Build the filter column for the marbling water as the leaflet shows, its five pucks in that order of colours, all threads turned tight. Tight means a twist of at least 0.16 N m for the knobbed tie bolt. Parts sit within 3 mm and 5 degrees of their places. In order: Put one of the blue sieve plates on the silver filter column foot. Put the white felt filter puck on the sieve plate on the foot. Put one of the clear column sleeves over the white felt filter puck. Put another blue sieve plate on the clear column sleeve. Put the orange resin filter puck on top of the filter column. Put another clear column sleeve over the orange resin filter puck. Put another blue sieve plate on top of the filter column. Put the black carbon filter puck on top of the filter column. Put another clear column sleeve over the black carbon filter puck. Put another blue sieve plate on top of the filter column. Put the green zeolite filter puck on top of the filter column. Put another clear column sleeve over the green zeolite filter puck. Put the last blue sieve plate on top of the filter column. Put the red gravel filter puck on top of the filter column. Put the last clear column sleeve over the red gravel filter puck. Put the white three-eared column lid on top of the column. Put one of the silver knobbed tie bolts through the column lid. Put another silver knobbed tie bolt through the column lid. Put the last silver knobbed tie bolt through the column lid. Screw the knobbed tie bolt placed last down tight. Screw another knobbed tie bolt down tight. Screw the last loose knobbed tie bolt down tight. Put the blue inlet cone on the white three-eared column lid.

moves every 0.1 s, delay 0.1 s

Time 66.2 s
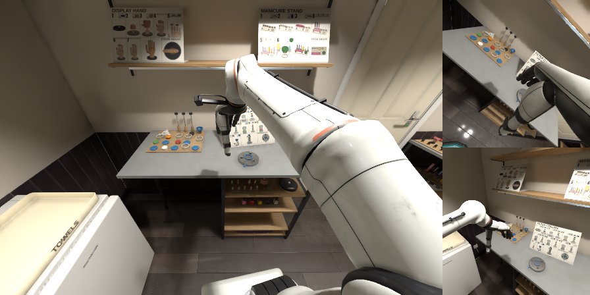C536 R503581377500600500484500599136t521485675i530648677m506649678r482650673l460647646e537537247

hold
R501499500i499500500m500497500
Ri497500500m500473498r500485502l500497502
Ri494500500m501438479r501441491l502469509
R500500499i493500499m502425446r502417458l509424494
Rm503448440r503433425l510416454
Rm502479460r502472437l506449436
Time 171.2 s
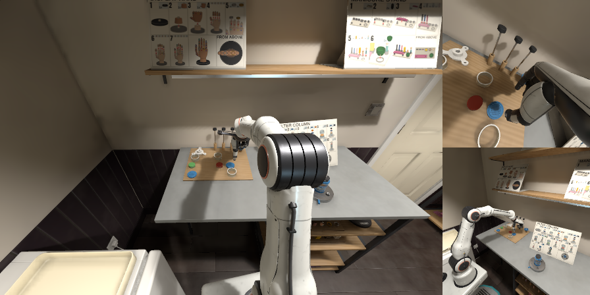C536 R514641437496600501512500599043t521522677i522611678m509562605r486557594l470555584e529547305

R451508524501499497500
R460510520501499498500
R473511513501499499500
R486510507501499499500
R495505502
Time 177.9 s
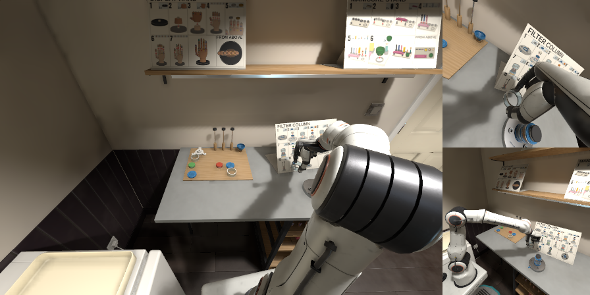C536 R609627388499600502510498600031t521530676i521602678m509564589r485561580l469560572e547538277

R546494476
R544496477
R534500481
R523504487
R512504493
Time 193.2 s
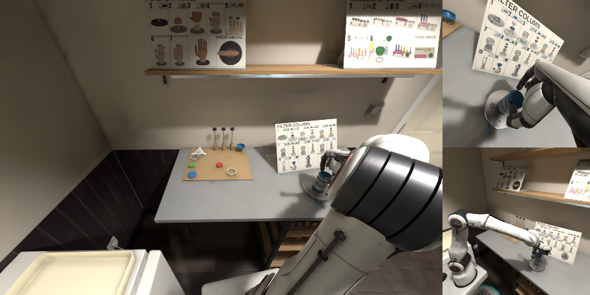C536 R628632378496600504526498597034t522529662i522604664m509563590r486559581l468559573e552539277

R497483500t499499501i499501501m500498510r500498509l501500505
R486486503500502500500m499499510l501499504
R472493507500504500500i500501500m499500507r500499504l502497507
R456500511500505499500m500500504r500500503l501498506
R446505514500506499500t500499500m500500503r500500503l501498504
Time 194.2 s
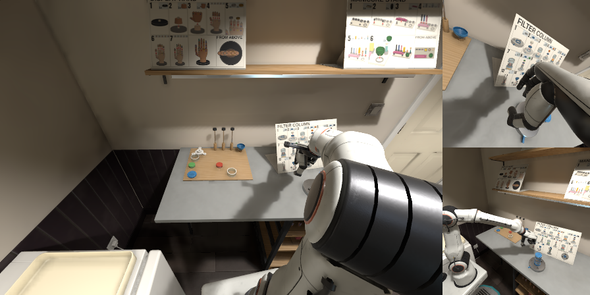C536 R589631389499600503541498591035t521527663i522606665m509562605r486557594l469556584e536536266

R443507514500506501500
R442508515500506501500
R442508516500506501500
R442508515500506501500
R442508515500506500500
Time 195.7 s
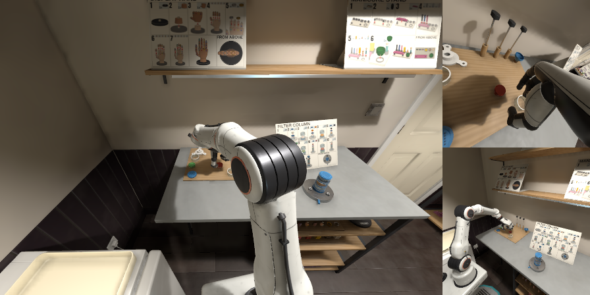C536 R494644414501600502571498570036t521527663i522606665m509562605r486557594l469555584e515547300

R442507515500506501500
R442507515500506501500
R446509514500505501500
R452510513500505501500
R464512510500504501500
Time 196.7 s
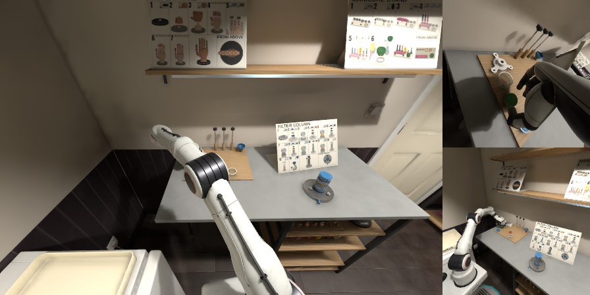C536 R454653425502600501581498559036t521527663i522606665m509562605r486557594l469555584e491573319

hold
hold
R502508499t501502496i501498496
R502516499t500502500i500498500
R501518499500501500500t501506499i501494499m500500497r500500497l501500498
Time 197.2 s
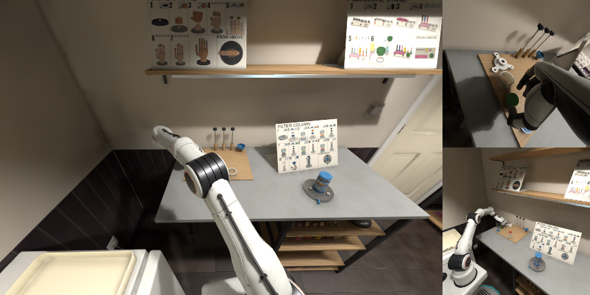C536 R454658425501600501581498559033t522529662i522604664m509562605r486557594l469555584e491573319

R501513499t500501499i500499499m500500501r500501500l501500500
R501507499t501504498i501496497m500500499r500500498l501500499
Rt501507498i501493497m500500496r500500496l500501497
R502502499t501510498i502491497r500500496l501500496
Rt501507498i501494498m500500495r500500496l501501496
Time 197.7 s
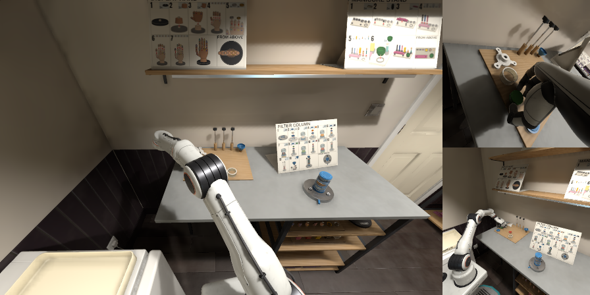C536 R454661425501600501581498559021t523536659i524596660m509562600r486557589l470556580e490574320

Rt500501499i500500499m500500496r500500496l501501497
Rt500500499m500500496r500501496l501501497
R501499499t501504495i501496496m500500496r500501496l500501497
Rt501506494i501494495m500500496r500501496l500501497
Rt501507495m501500496r499501496l500501497
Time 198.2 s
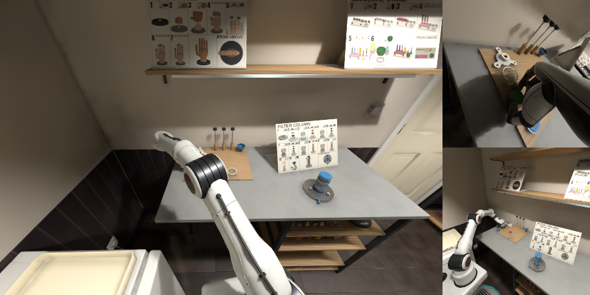C536 R454661425501600501581498559021t523537655i524596656m509562593r486558583l470558575e490574320

R501495499t501504498i501497498m501501496l500501497
R501491499t500502499i500498499m500502498r499502499l500501499
R501485500m500501501l500500501
R503481499r500501501
R513480496500498500500m500500502r500500502l501499502
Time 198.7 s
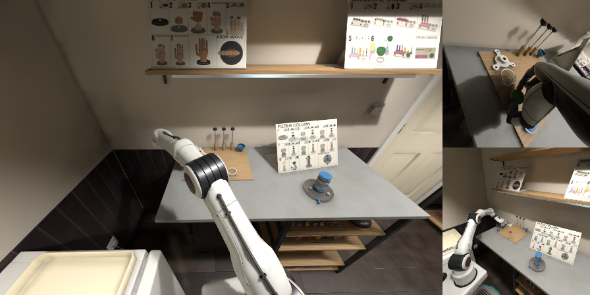C536 R455656425501600501581498559022t523536654i524596656m509563592r486560581l469559574e491573319

R525483493500496500500
R538486489500495500500t501503500
R547489486500495500500t501504500i501496499r500501499l500500499
R553491485500495500500m500500498r500501498l500501498
R552492485499495500500t500505499i501495499r500501497
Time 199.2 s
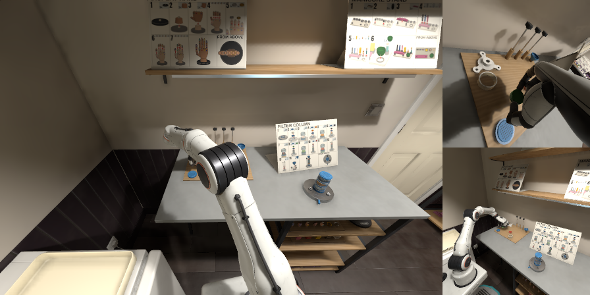C536 R475649420501600502575498566022t524537655i524596656m509563592r486560582l469558574e505555309

R551492485499495500500m500500497l500501498
R551492486500495500500t500506498i500494498r500501498
R553492485500495499500
R553492485500495499500t501507498i501493498m500501499
R552492485500495500500
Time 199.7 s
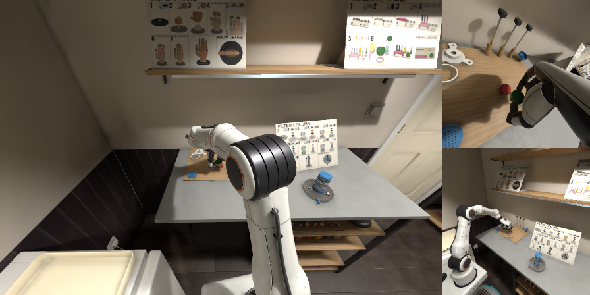C536 R502646412501600501568499573021t524537655i524596656m509564589r486561580l469559572e520543295

R551492485500495500500
R551492486500495499500
R552492486500495499500
R551491485500495499500
R552491485500495499500
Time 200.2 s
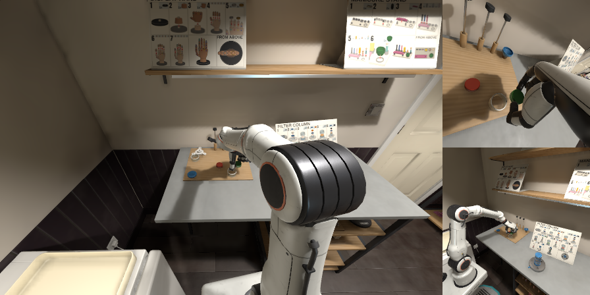C536 R530642405500600501560499580022t524537655i524595656m509564589r486561580l469559572e531538280

R551492485500495499500
R550492486500495499500
R551491486500495500500
R551491486500495500500
R551492485500495499500
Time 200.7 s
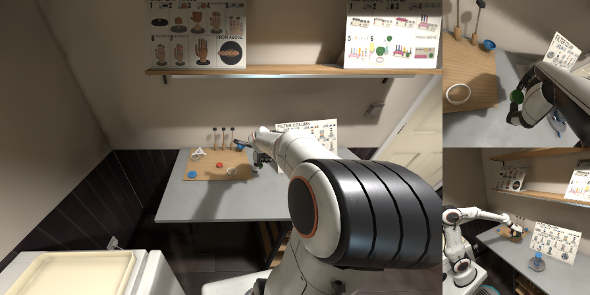C536 R558638397500600501551499586022t524537655i524595656m509564589r486561580l469559572e535536269

R550491485500495499500
R551491486500495499500
R551491486500495499500
R552491485500495499500
R551491485500495499500
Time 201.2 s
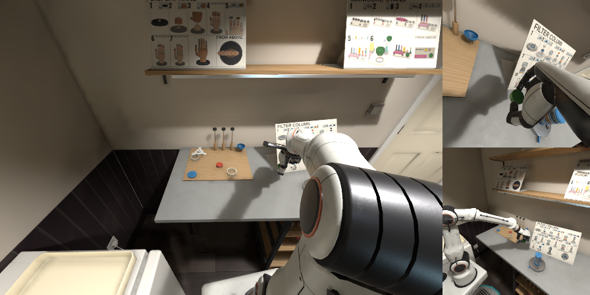C536 R585633390500600502542499591022t524537655i524595656m509564589r486561580l469559572e536536267

R551491485500495499500
R550491486500495499500
R551491486500495498500
R551493486499495499500
R549494486499495499500t499506499i501493497
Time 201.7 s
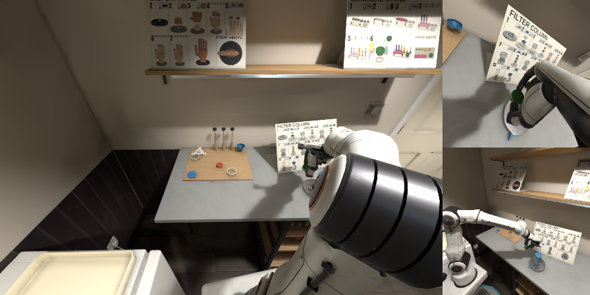C536 R613629382500600502532498595022t524537655i524595656m509564589r486561580l469559572e543537272

R546496487500495499500
R535500489500496499500
R523504493
R511504496500499500500
R505501498
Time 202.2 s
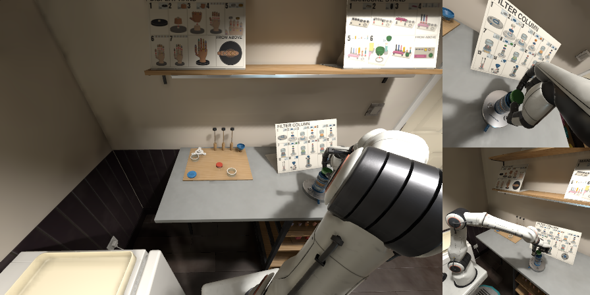C536 R629629377500600502526498596022t523537655i524595656m509564589r486561580l469559572e551539277

R501499499500500499500
Rt501506498i501495498
Rt501504499i501496499
Rt501503499i500497499m500499502r500500501l501499501
Rm500499503r500499502l501499502
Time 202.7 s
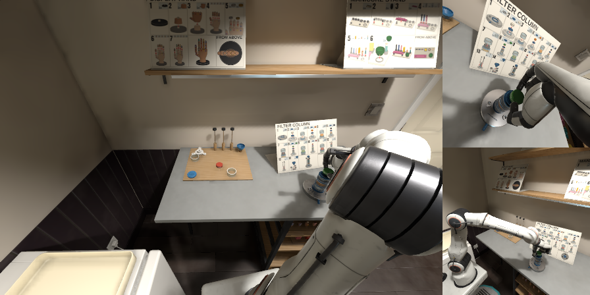C536 R630629377501600502526498596022t523536655i524595656m509564589r486561580l469559573e551539277

Rm500499503r500499503
R498499500m500499503l501500502
R497500500
hold
hold
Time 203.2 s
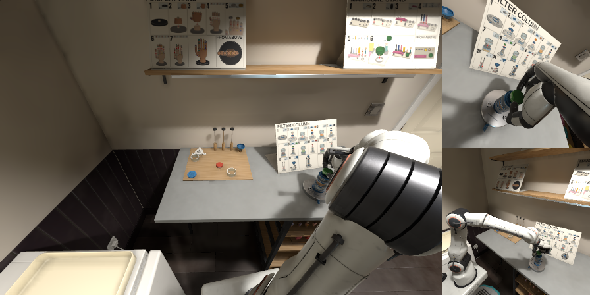C536 R629630377501600502526498596022t523536655i524595656m509562594r486560583l469558575e551539277

hold
R500503500
R500507500
R499507500
R499503500
R499501500
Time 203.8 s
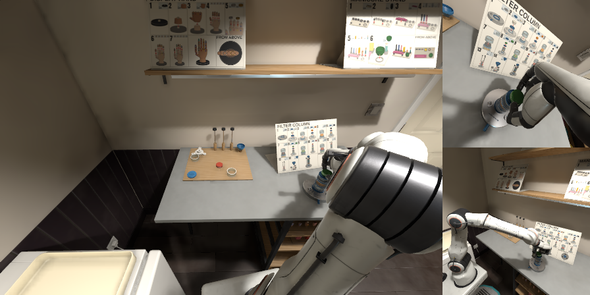C536 R630632378501600502526498596022t523536655i524595656m509562594r486560583l469558575e551539277

hold
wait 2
R499498499t500502499i500498499
Rt500501500i500499500
R499498500t500499500i500501500
R500497500t500498500i500502500
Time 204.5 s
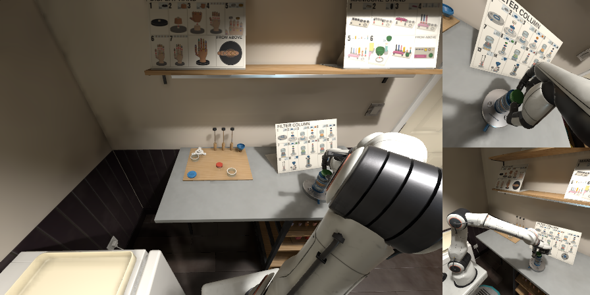C536 R629632378501600502526498596023t523535655i524596656m509562594r486560583l469558575e551539277

R500493499t500497500i500502500
R499489499t500497500i500503500
R499485500t497493508i498508508m500499504r500499503l500498503
R497483500500499500500t497493512i498508513m500499508r499501505l500498505
R486488503t498494511m500500508r499501505l500500504
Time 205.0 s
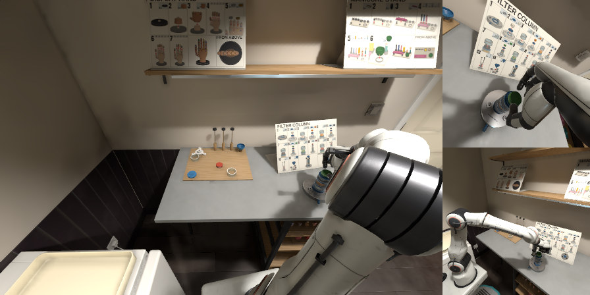C536 R630627378501600502526498596033t521529661i522604662m509562596r486559585l469557577e550539276

R471496507500499500500t500498505i499503505m500500506r500500503l500501504
R455505511500498500500m500500504r500500503l501500502
R445510514500497500500i500501500l501500502
R441512515t500499500r500499502l501499502
R441512515500498501500
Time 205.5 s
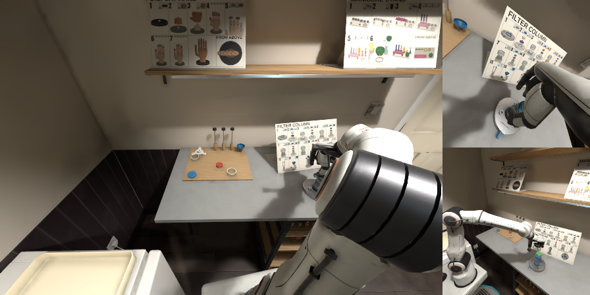C536 R609628383501600501523498597038t521525668i521608670m509561605r486560590l469557582e541537271

R439513515500497501500r500499501
R440513516500497501500r500499501l501499501
R441512516501497501500r500499501
R440512515r500499501
R440512515500498501500r500499502
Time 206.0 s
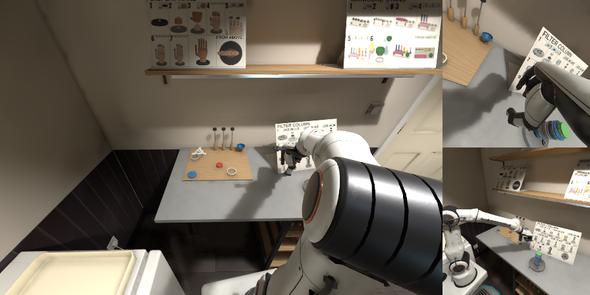C536 R573636393501600501519499598039t521524669i522608670m509561605r486558592l470555584e536536268

R440511516500497501500
R440511516501497501500
R440510515501497501500
R439510515501497501500
R440509516501497501500
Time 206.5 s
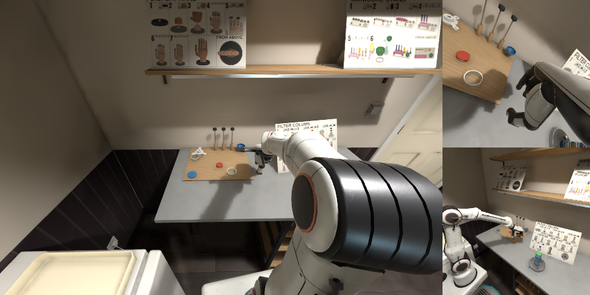C536 R544642401501600501514499599039t521524669i522608670m509561605r486557594l470555584e534537273

R442511515
R448513514500498501500
R462515510
R479514505501498502500
R491509502501499502500
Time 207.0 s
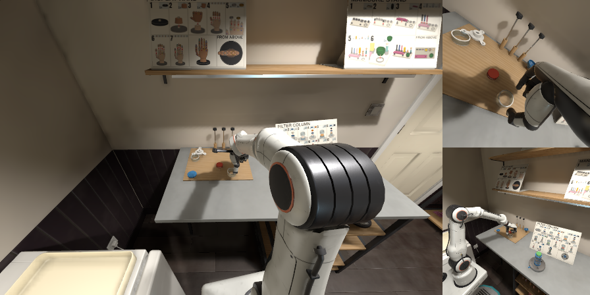C536 R517649408501600501510499599039t521524669i522608670m509561605r486557594l470555584e531538283

R497503500
hold
hold
hold
hold
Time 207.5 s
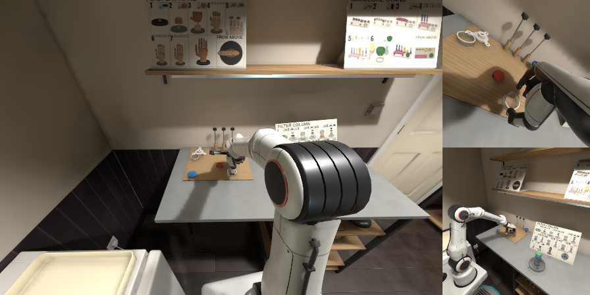C536 R516650408500600501510499599039t521524669i522608670m509561605r486557594l470555584e531539283

hold
R503499499
hold
hold
hold
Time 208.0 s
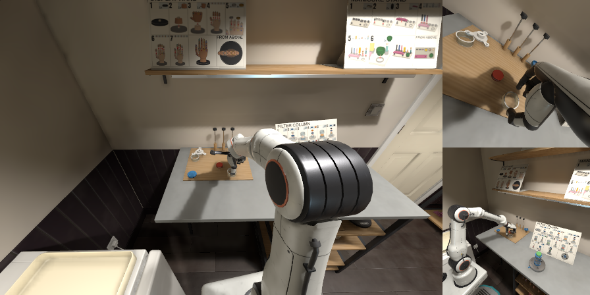C536 R517650408500600501510499599039t521524669i522608670m509561605r486557594l470555584e531539283

R500508499
R500517499
R500519498
R500513499
R500507499
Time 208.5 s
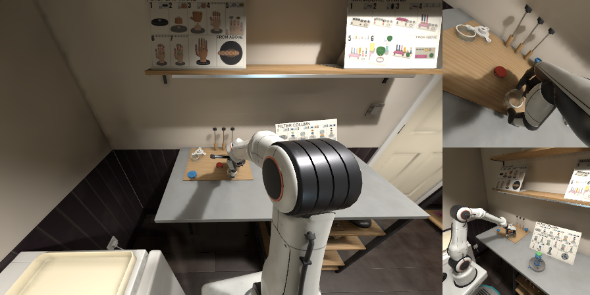C536 R517657408500600501510499599039t521524669i522608670m509561605r486557594l470555584e530540286

R500503499
Rt501500500
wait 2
Rt502504491i501495491
Rt502505491
R501500500t501504491i501496491
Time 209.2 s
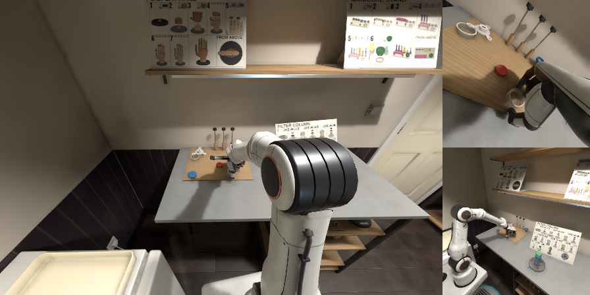C536 R516659408500600501510499599033t522529661i522604662m509561605r486557594l470555584e530540287

Rt501504495i500498497
Rt500502502i500498501r500500499
Rt499503503i500495502m500500496r500500496l500501497
Rt500506502i501492500l501500496
Rm500500495r500500496l501501496
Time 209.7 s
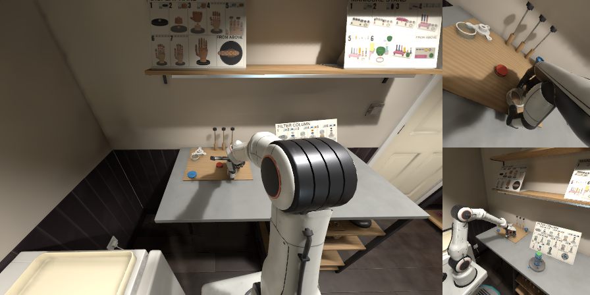C536 R517659408500600501510499599031t522530661i522602661m509562602r486557591l470556582e530540287

R500497499t501508497i501494497m500500495r500500496l501501496
R500494499r500500496
R501489499m500500496r500501496l500501497
R501484499m500500496r500501496l500501497
R507480498
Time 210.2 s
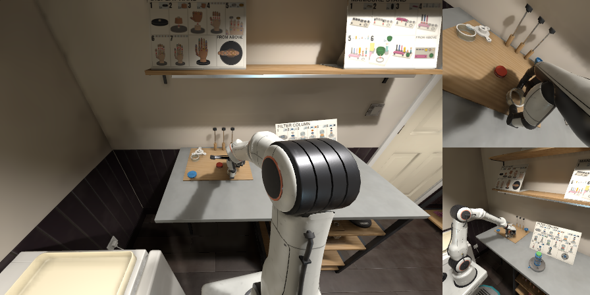C536 R517654408500600501510499599030t522531660i523602660m509562595r486558585l470558576e531539285

R518478495t500506499i501493498m500500496r499501496l500501497
R532479491
R544482487m500501497r500501497l500501498
R551483486m500502498r500502498
R553483485
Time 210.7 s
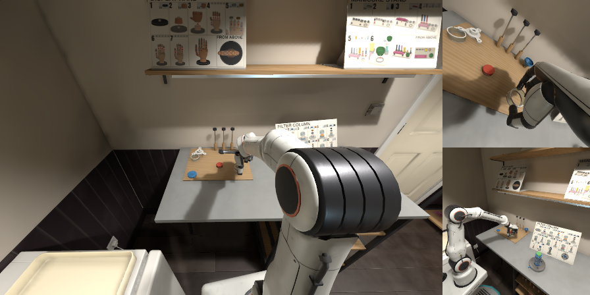C536 R534644403499600502510498599031t522530660i523602660m509563590r486559580l469559573e534537275

R553483485
R553484485
R554484485
R554484485
R552485486
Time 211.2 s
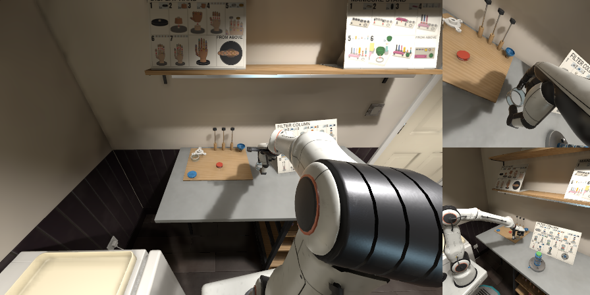C536 R560636396499600502510498599031t522530660i523602660m509564589r486560580l469559573e536536268

R552485485
R553485485
R553485485
R552487486
R553488485
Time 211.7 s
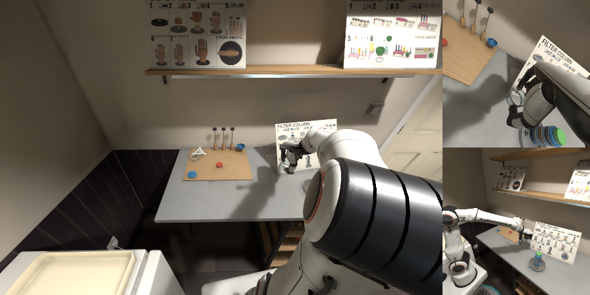C536 R591627388499600502510498599031t522530660i523602660m509564589r486560580l469559573e539536270

R552489485
R554489485
R553490486
R552492486
R543497488
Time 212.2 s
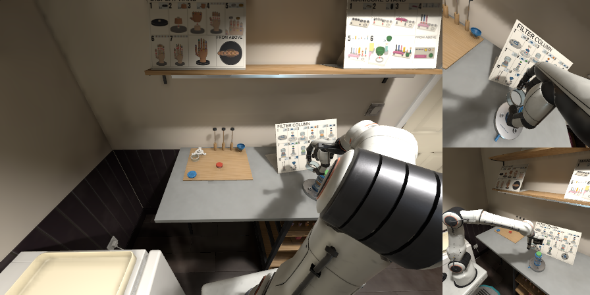C536 R617622381499600502510498600031t522530660i523602660m509564589r486560580l469559573e549538276

R530503491499501499500t502507498r499501499
R517505494
R508503497
hold
hold
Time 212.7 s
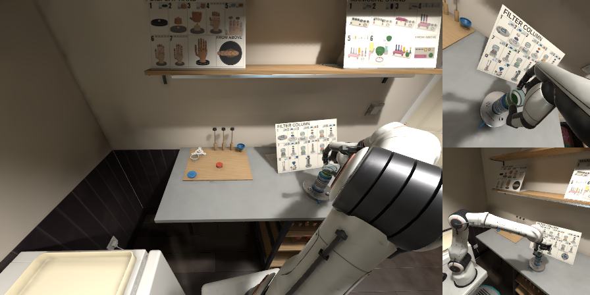C536 R630623377499600501510499599031t523531660i523602660m509564589r485561579l469559573e554540278

hold
hold
hold
R498499500
hold
hold
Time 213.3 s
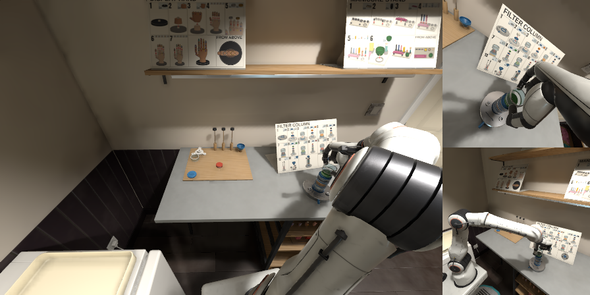C536 R629623377500600501510499599031t523531659i523602660m509564589r485561579l469559573e553540278

hold
R499507499
R499514499
R500517500
R500514500
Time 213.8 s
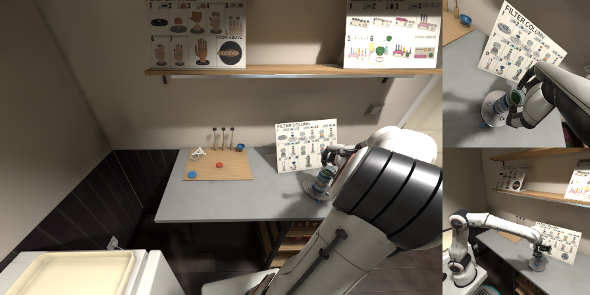C536 R629629378500600501510499599031t523531659i523602660m509564589r485561579l469559573e554540279

R499509499
R499504499t499507499i501494499
hold
hold
R499499499t500503499i500497499
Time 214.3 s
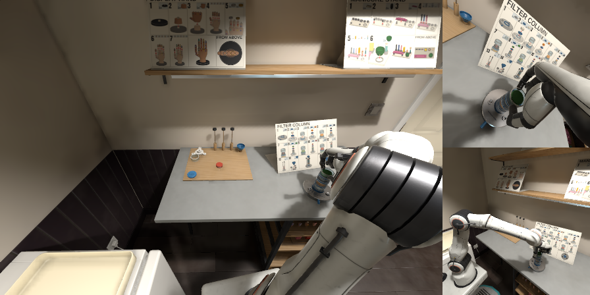C536 R629631377500600501510499599031t522531660i523602660m509564589r485561579l469559573e555540279

R499498499t501500500i500499500
Rt500499502i500501502
R499497500t498499504i500501504
R499494500t499498504i499502505
R499490500t499499504i499502505
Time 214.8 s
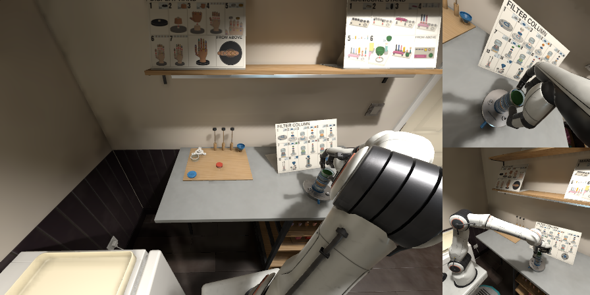C536 R629630377500600501510499599035t521528664i522604664m509564589r485561579l469559573e554540279

R500485499t500499503m500500502r500499501l500499501
R497482500t501499501i500501501m500499508r500500505l501497504
R485486502t501498500i500501500m500497510r500498505l501498508
R470492504500499500500m500498510r500498509l501500506
R453499506i500501500m500500507l501500503
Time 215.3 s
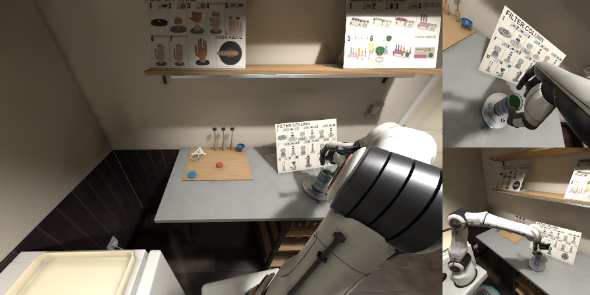C536 R621623379500600501510499600037t522525666i521607667m509561601r486558588l469557580e550539276

R442503508m500501505r500501505l500500502
R438506508500499500500r500500503l500500502
R438506508r500500503l500500502
R436507509l501500502
R436507509501499500500r500499502
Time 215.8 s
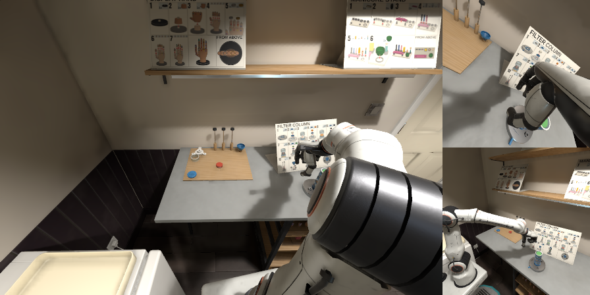C536 R591626383500600501509499600038t522525666i521607667m509562605r486558593l469557583e537536266

R437507509501498501500m499500501l501499501
R438506509
R438507510l501499501
R437507510501499501500
R437508510501498501500
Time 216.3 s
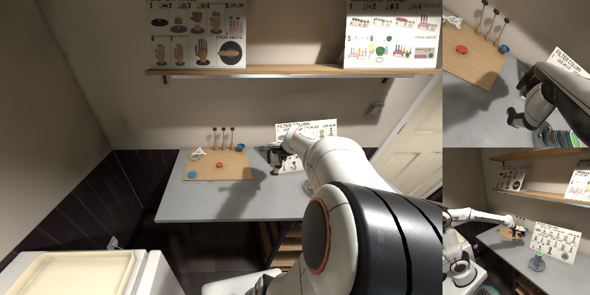C536 R557631389501600502508498600038t522525666i521607667m508562606r486557594l470556584e533536259

R438507510
R437508510
R438507510501499501500
R438507510
R438508510500499502500
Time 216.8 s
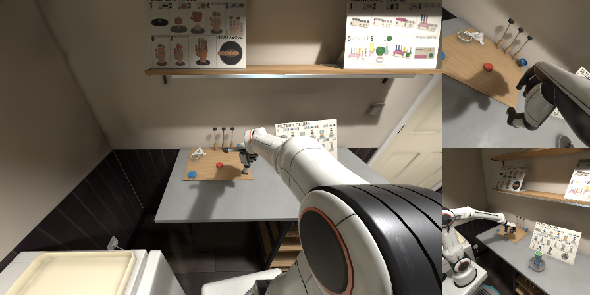C536 R520635395501600502506498600038t522525666i521607667m508562606r486557594l470555584e534536263

R437508510500498502500
R437508510
R437507509
R438507510501499501500
R439507510
